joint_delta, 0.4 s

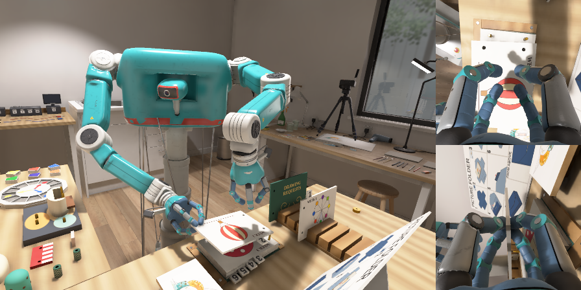R joints 37 9 -72 61 -80 -37 -14, 545 40 88, 86 51 -4, -34 52 -78, 6, tips 0 -9 119, 9 0 119, 0 10 119, -10 0 119. L joints 78 24 -83 53 86 -90 -60, 542 181 155, -14 23 -96, 25 95 19, 26, tips 0 20 123, 19 0 123, 0 -19 123, -20 0 123. Torso joints 559. Base. Camera 1086 -28 477, -94 20 -29, 19 98 5

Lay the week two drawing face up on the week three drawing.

R493474503483503485491494t500513491i477500483m500478484r523500483 L499500500498500501499501t500499500i500500500m500500500r500500500 B500500500
